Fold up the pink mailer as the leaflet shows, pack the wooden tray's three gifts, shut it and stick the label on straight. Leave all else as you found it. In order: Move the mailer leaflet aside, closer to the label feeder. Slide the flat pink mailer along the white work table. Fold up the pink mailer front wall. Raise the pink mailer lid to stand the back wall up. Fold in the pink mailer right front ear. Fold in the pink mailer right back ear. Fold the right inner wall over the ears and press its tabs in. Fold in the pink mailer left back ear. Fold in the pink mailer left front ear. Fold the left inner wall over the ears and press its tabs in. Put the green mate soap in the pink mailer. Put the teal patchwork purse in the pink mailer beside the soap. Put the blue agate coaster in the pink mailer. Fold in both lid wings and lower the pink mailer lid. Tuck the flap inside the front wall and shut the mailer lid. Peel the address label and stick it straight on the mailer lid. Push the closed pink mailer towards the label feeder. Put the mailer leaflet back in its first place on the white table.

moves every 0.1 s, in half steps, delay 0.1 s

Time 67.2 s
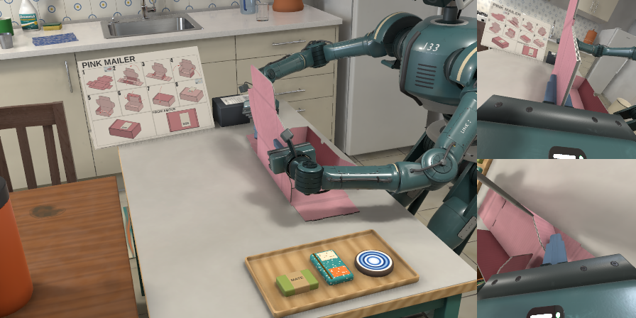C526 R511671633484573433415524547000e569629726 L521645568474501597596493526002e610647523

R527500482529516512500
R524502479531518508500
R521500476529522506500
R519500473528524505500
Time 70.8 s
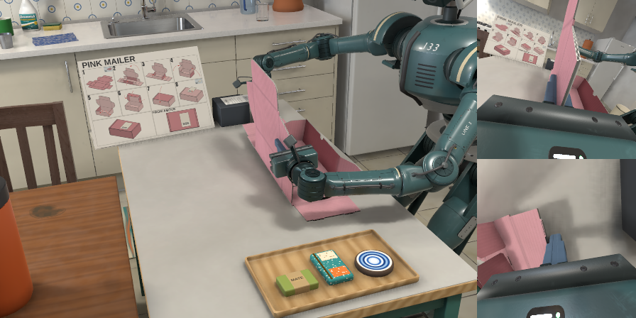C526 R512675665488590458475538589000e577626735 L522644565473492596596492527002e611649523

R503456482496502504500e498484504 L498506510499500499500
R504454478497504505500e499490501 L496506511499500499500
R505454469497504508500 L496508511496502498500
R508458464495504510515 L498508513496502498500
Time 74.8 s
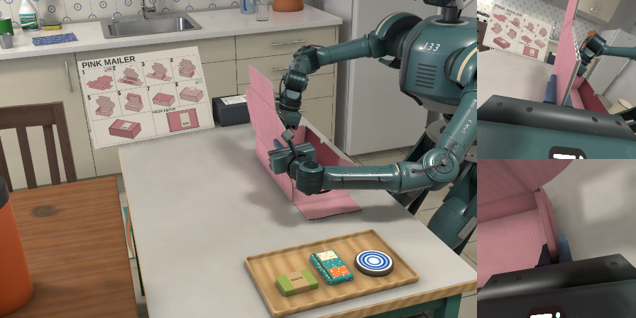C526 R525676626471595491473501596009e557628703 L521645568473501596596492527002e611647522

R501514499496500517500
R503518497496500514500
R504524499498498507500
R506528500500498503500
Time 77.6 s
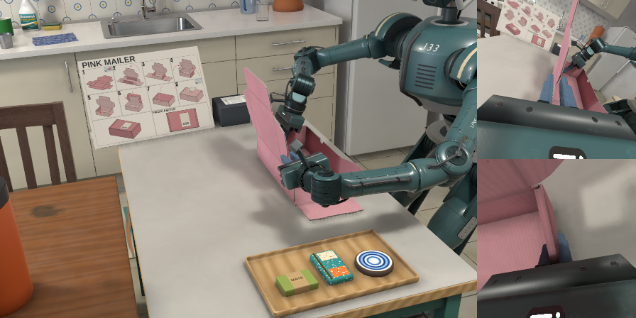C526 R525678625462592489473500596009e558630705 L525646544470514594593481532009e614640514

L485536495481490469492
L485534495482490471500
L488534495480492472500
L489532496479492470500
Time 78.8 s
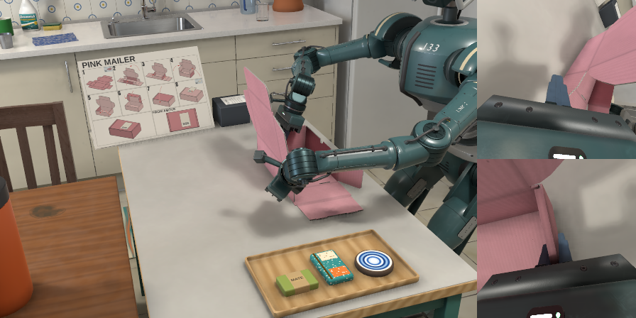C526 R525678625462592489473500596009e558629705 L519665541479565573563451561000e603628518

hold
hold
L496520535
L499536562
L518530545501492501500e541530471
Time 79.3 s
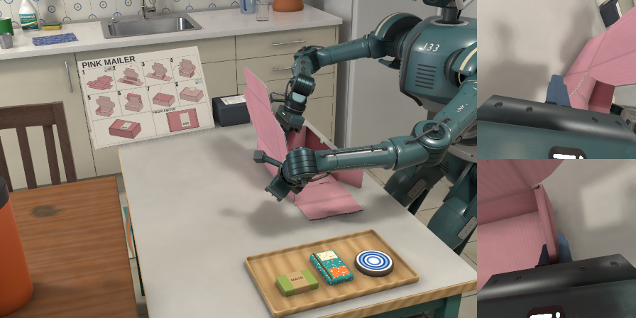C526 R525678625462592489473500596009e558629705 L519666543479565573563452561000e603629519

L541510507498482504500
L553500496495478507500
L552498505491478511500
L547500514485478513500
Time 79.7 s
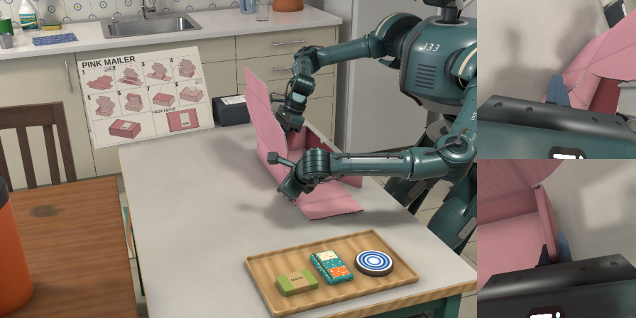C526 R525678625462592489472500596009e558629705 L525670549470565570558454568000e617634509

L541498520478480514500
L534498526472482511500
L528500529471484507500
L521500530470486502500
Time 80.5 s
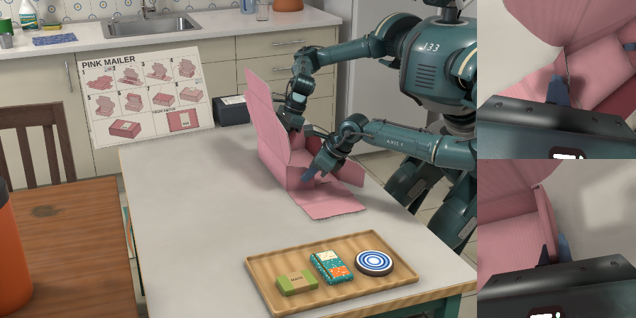C526 R525678625462592488471500596009e558629705 L538670559449581530540491591000e628629501

L501500534475476490500
L495500537478474490500e428490542
L489500539481472490500e425490551
L478502541485470492500e427500559
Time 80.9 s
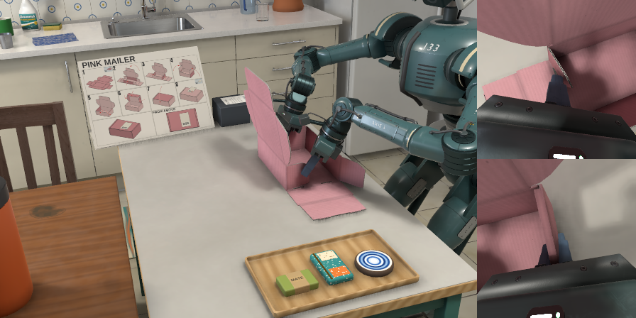C526 R525678625462592488471500596009e558629705 L539670566452587505524507597000e615628508

L471502542492470494500
L460500536500472500500
L459494529504476504500
L495466518504486502500
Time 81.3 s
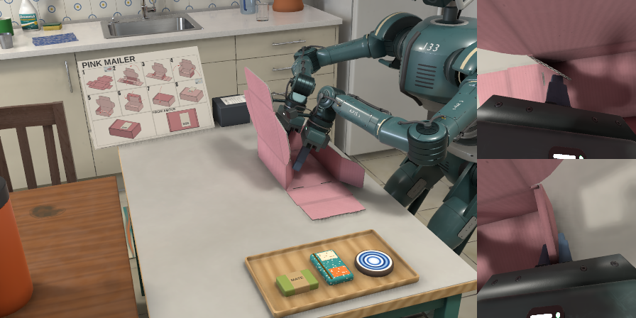C526 R525678625462592489472500596009e558629705 L532670574455589489502513599000e602628520

L542436508503494497500
L579440502509492489500
L598464499515488481500e526490466
L606484497521486476500e535498461
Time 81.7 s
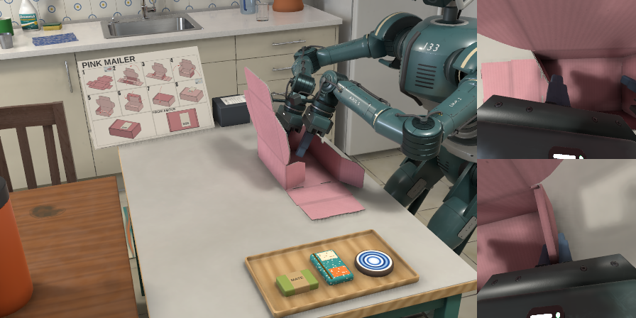C526 R525678625462592489472500596009e558629705 L539659577458590489494509599000e600626521

L608490495524486473500
L608492495523484472500
L606496497522484470500e545490457
L598518496521486473500e551492461
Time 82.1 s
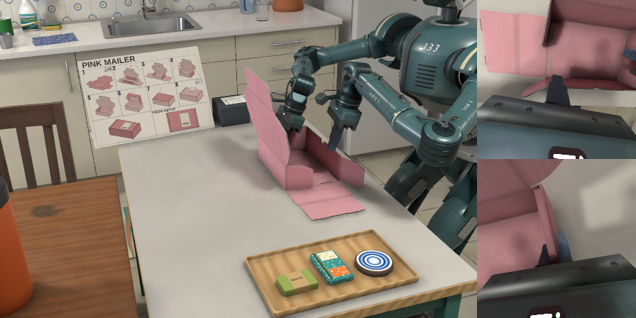C526 R525678625462592489472500596009e558629705 L561656576475597501483495598000e608626513

L581544498518488478500e555514465
L551578500512494487500
L520592501
L503562500
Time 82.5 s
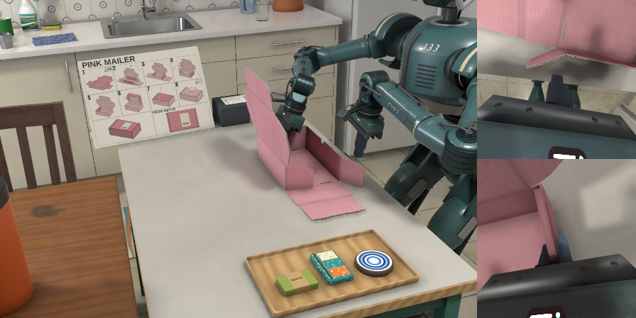C526 R525678625462592489472500596009e558630705 L578665576489599511474486595000e619629506

L499522499
hold
hold
hold
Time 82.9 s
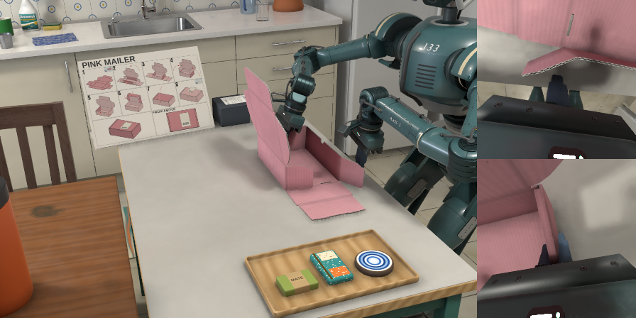C526 R525678625462592489472500596009e558629705 L578673576489599512474486595000e621632506

hold
L499500501
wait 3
L495500473
L488500447
L478500439
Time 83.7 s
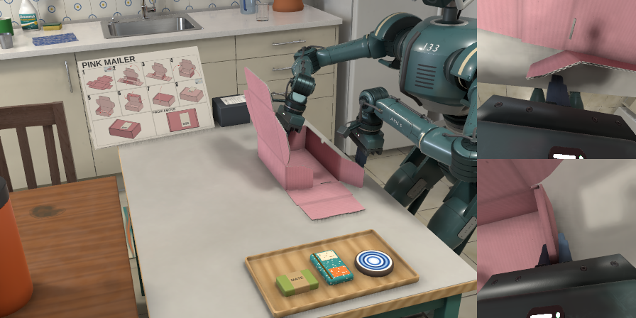C526 R525678625462592489472500596009e558630705 L577673572489599512474486595000e622632505

L466500447500500497500
L453498459
L445498468500500494500
L439498482
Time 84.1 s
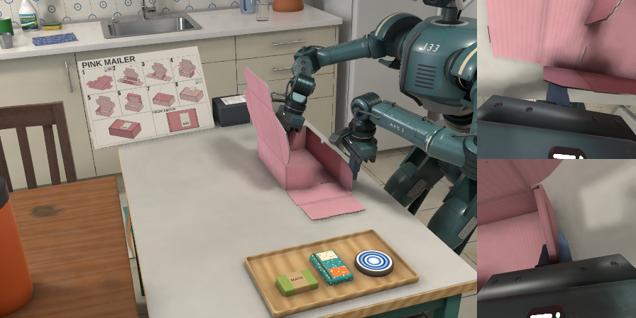C526 R525678625462592489472500596009e558630705 L570673562491599512474486595000e627629502

L435498496
L440498516500500500500
L446500532
L453500544
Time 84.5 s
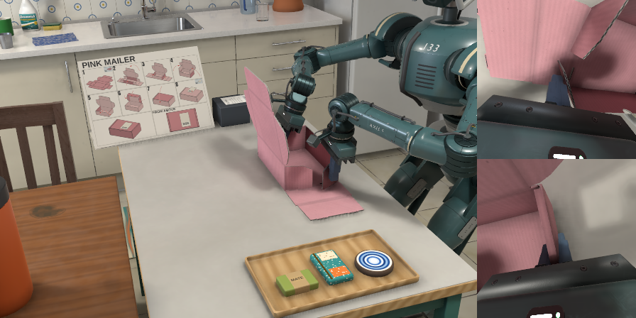C526 R525678625462592489473500596009e558630705 L557672562493599513474486595000e618630507

L466500552
L479500558e460498533
L493500562498500504500
L510500563498498507500
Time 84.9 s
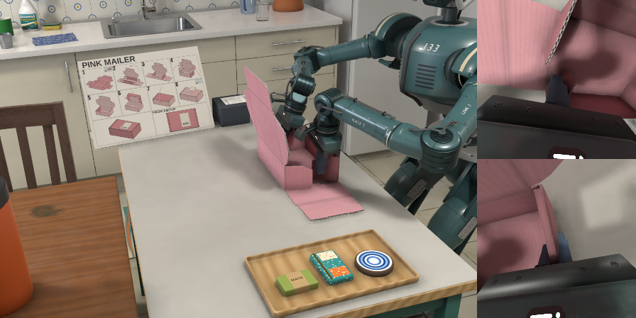C526 R525678625462592489473500596009e558630705 L550672573493599512473486595000e608630515

L522494555499498508500
L522458528500500506500
L513418499
L493402480503500503500
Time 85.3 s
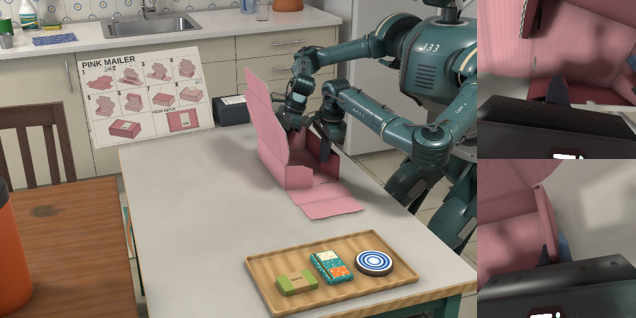C526 R525678625462592489472500596009e558630705 L554666582488599511474486595000e605630518

L476408467507498507500
L475434439508498509500
L486462411509498508500
L496488396508498506500
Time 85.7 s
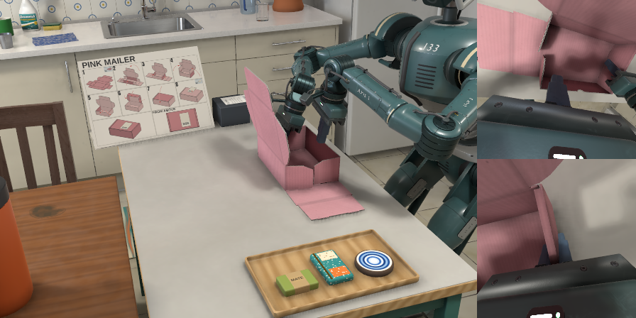C526 R525678625462592489472500596009e558630705 L551649572482597516474480594000e606622514

L505506394507498507500e578500447
L509520396505500506500e584502450
L512526399505500506500e580502458
L513534400504498504500e579504465
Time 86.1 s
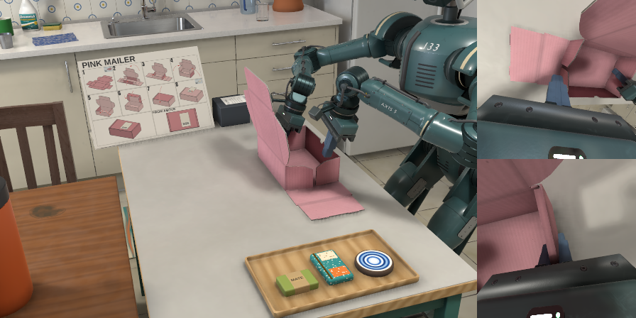C526 R525678625462592489472500596009e558629705 L552651550478595521474474593000e622622502

L512542402504498504500
R499506501496500498500 L512550404505498506500
R499506501492500497500 L511558413505498506500
R499506501492500497500 L504562432505498506500
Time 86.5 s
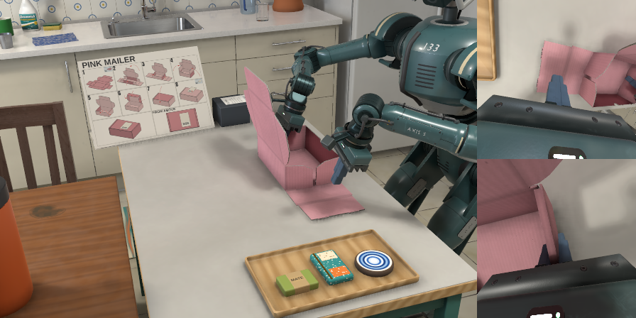C526 R525678625463592487472502596009e558630705 L555660529473593524474469592000e638623496

R499506501490500495500 L497562454505498506500
R499506501489500496500 L491552478505498506500
R499506501489500496500 L490540498504500504500
L493522507503500503500
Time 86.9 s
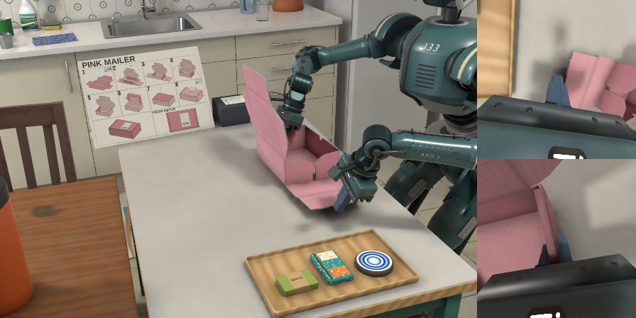C526 R525678626464591481472509596009e559630708 L554671521469591528475464590000e645626495

hold
R499506501499500499500
hold
hold
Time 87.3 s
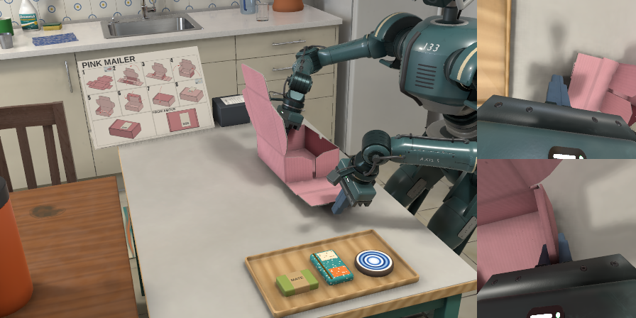C526 R525678626465591479472511595009e560630709 L554673522468590528475463590000e645627495

L494506527
L490506549
R499506501501500499500 L492490545503498503500
R500506500506500500500 L493470525504498504500
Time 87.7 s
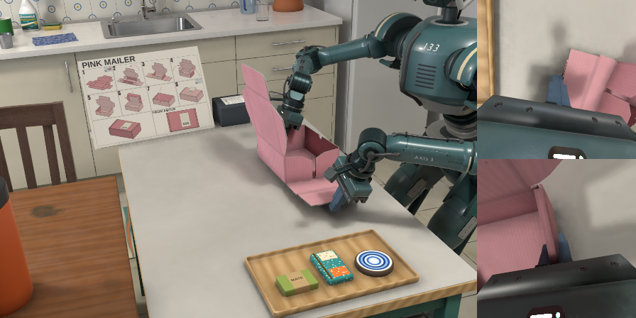C526 R525678626465591480472510596009e560630710 L553674527468591528475464590000e643628496

R503506495506500500500 L493458525504500507500
R502506493506500500500 L490456528501498507500
R503506495503500500500 L489456533501496510500e493486498
R503506495503500500500 L486458539501498510515
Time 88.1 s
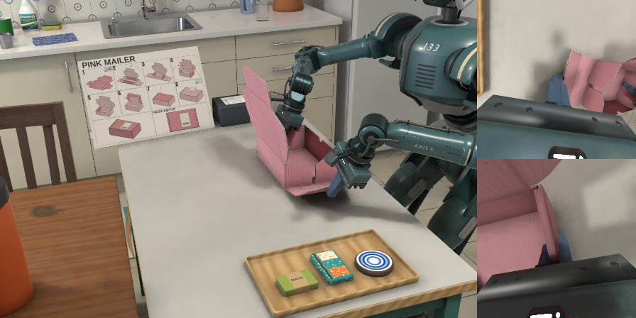C526 R525678626463592486472503596009e559630707 L551665532463589528474461589000e643627496

R502506496506500500500 L486458539501498510500
L485458543499496511530
R502506496501500499500 L483460547498494513500
L481462554498494513529
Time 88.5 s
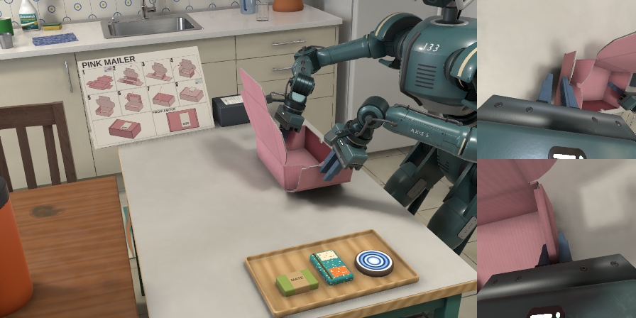C526 R525678626462592489472500596009e558630705 L548656540455585526475460588021e640625496

L481472557498496510500
L481482560498498507526
L482492561
L482502561501500501520
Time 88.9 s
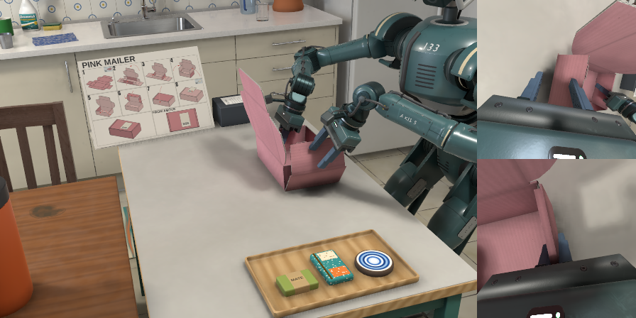C526 R525678626462592489472500596009e558630705 L544650553448582523475460588057e633626498

L483516563
L482528561503500500505
L484540557
L486546547500500500496
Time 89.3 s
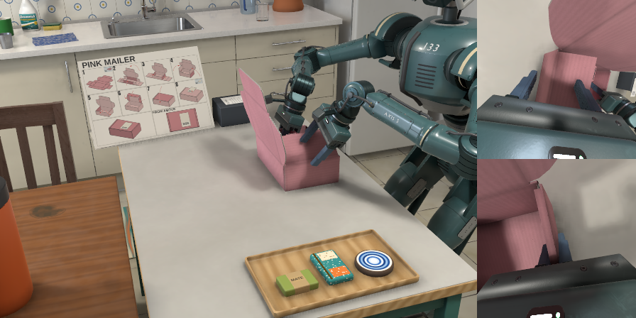C526 R525678626462592489473500596009e558630705 L541654566448582524475458587073e623630504

L491548535494500500500
L494552521489500499483e482512516
L498550504482500497500
L502548496476500494479
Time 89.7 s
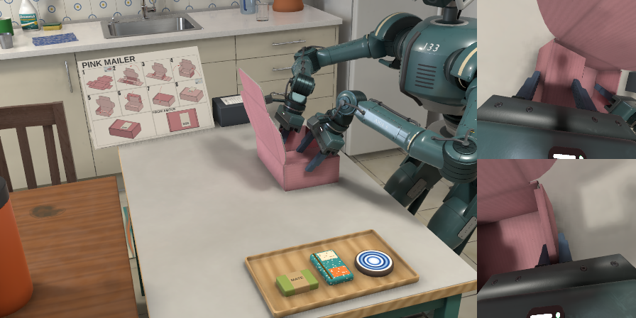C526 R525678626462592489473500596009e558630705 L539664572448583519475464590058e618634508

L500542494472500493500
R500506497500500500500 L503536495471500491488
L510538502477502483500
L515538505483504475497
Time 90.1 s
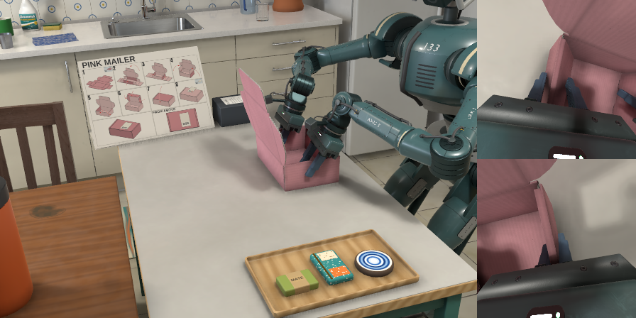C526 R525678626462592489472500596009e558630705 L540670570452588500473485595038e613634512

L514538504488504468500
L508536503491502468486
L503524497496502480500
L503516497501502492490
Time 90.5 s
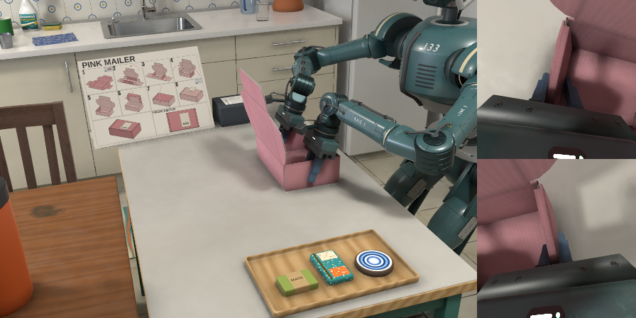C526 R525678626462592489472500596009e558630705 L542675569470595490472501596029e606633517

L505516493502502496490
L506516489502502496490
L506516489500502494490
L506516492498502494490
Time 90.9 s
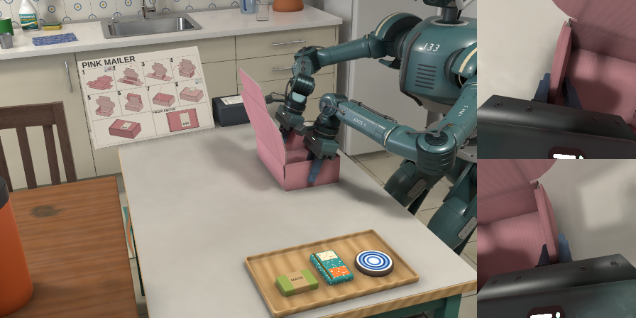C526 R525678626462592489472500596009e558630705 L542675569470595493472498596024e607633517

L505516493496502496490
L505516493496502496490
L505516493496502496490
hold
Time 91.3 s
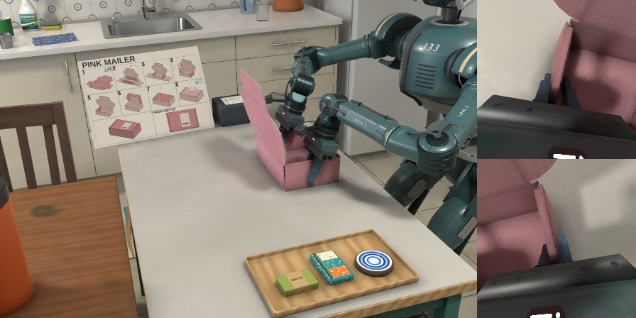C526 R525678626462592489472500596009e558630705 L542675569470595494472498596022e607633516

hold
hold
L503510495
L502504493
L502500493
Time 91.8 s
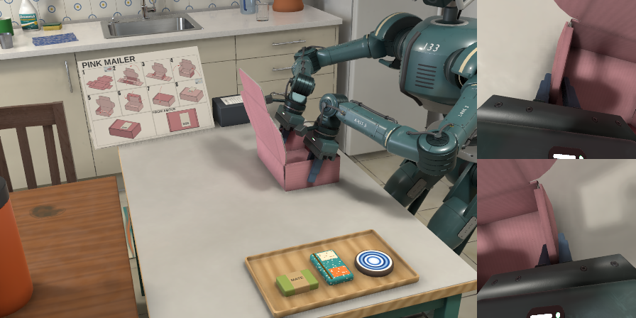C526 R525678626462592489472500596009e558630705 L542675569470595494472498596022e608633516

L502498493496502496490
L502498496496502498490
L500498497497502500491
L500498500497502500492
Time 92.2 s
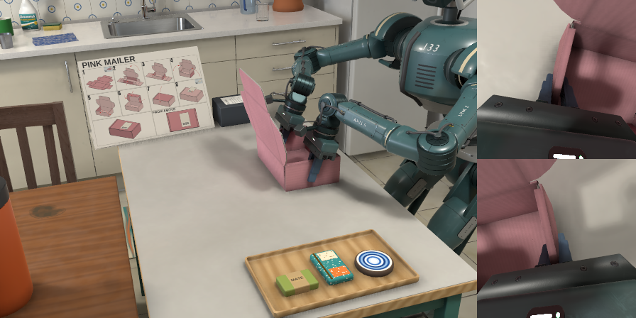C526 R525678625462592489472500596009e558630705 L543675568472596493472499596015e607633516

L499498501499500499493
L498500504500500500495
L497498505500502500495
hold
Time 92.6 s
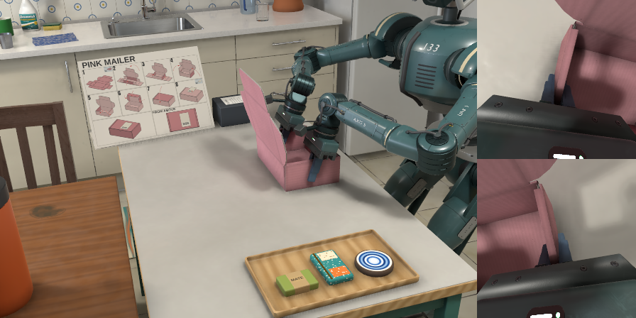C526 R525678626462592489472500596009e558630705 L543675567472596491472501596009e607633516

hold
L500506506501502510507
L500514506497502518500
L500520506497502518500
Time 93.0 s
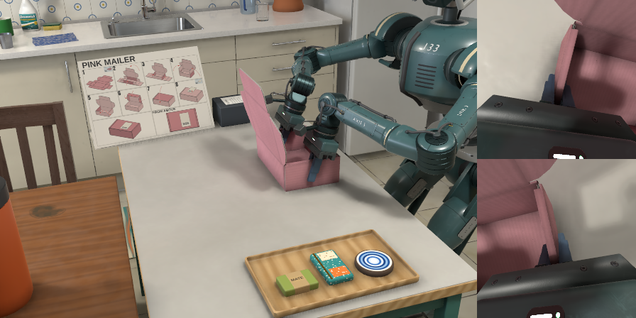C526 R525678626462592489472500596009e558630705 L543675567471595491472501596009e607633516

L501526507499502511500
L502530506
L502530506
L502528506
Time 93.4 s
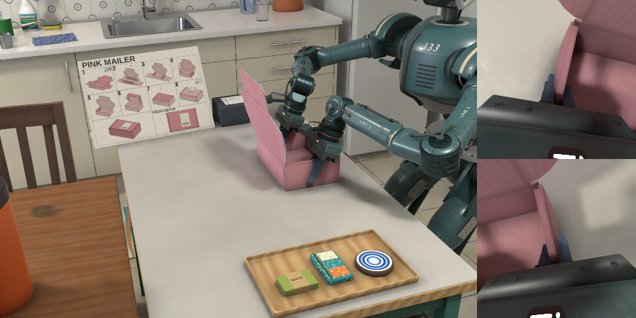C526 R525678626462592489472500596009e558630705 L542676567462592488472501596010e609634515

L502526506
hold
L501526507
hold
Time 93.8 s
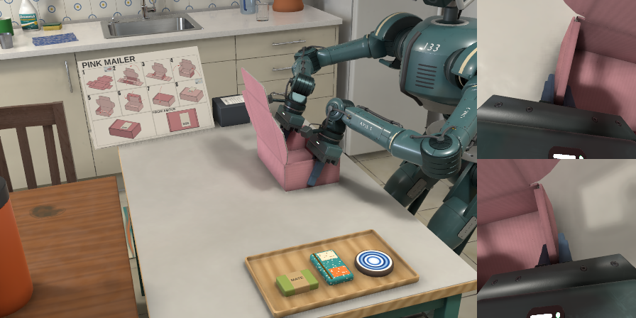C526 R525678626462592489472500596009e558630705 L542678567462592488472501596010e610635515

L500524506501502499507
hold
hold
hold
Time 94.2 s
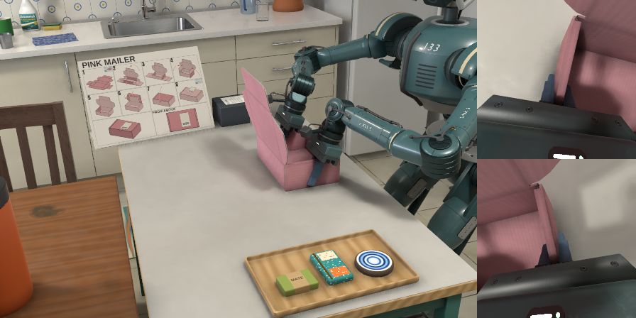C526 R525678626462592489472500596009e558630705 L542678567462592488472501596010e609635515

hold
R499506499500500500513 L500522506503502500512
hold
hold
hold
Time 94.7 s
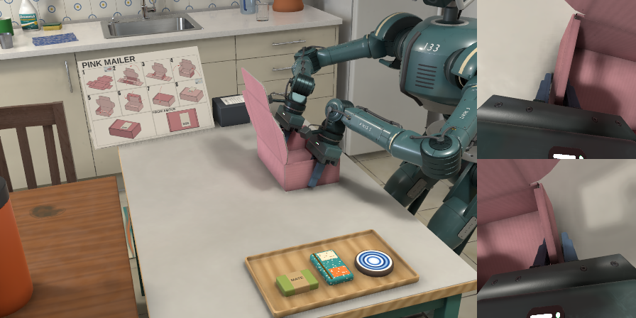C526 R525678626463592489472500596022e558630705 L542678567463592490473500596022e610635515

R507482502 L507502502
R525442507 L519470507e499484493
R536406511 L529436509e496470490
R542394511 L534418508
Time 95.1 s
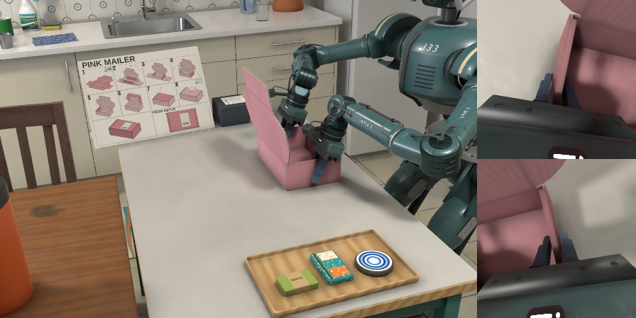C526 R528670627463592489472500596022e557628706 L545674569463592490473500596022e610634515

R531408510497494500500 L529424506
R508436509494484500500 L525436504
R487458506492472499503e511476536 L521446506
R474472507489466499500 L517460504
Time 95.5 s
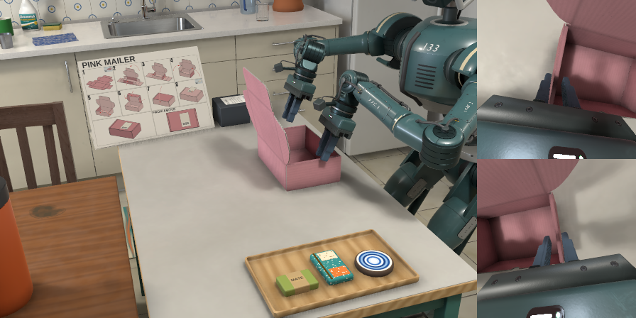C526 R533653629463592484465503594022e557620709 L552659570462592489473500596022e609628513

R465476509487464498500 L504476480499500501507
R461478513487462498500 L488494441498500504500
R459476515487462501500 L476506409497500508508
R459476517487464501500 L474510398496498511500
